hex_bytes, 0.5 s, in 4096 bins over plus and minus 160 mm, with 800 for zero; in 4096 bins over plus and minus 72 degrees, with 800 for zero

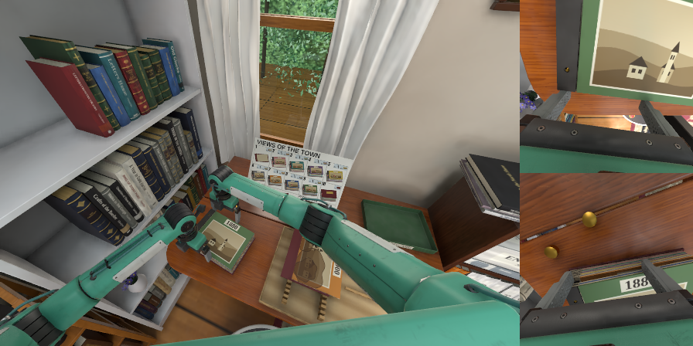R -130 721 461, -1 100 -10, 87 -4 -49, 109. L -221 720 305, 2 100 -4, 87 -4 -49, 110. Base. Head -6 45. Camera 774, 1 71 70, 100 -2 0

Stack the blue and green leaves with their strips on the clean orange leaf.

8097FB821800800800007803806817800800800000800800800800800
